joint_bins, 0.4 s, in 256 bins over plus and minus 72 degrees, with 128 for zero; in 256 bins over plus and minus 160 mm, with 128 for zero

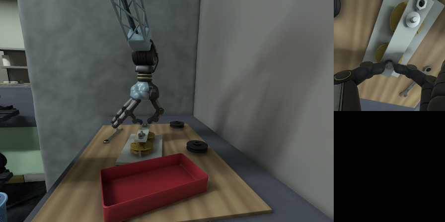R joints 11 56 52 105 -58 51 -123, 646 286 103, 0 0 -100, -97 -24 0, 19, tips 0 -22 158, 30 124 158, 0 20 160, -30 124 158. Torso joints 541. Camera 629 -373 299, 16 96 -21, 99 -16 2

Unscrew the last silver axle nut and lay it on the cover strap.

117 118 110 128 146 116 186 32 128 128 128 128 128 128 128 128 128 128 128 128 128
